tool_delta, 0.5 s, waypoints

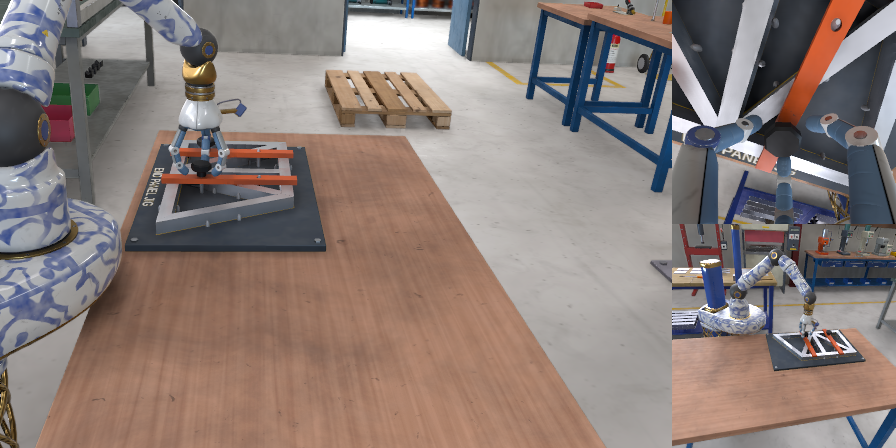R -256 527 1401, 0 100 0, 0 0 -100, 57, tips 0 -36 146, 31 18 146, -32 19 147. Base. Camera 604, 2 42 91, 100 -6 0

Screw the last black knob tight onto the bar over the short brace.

R500499500501500379501t500500500i500500501m500500500
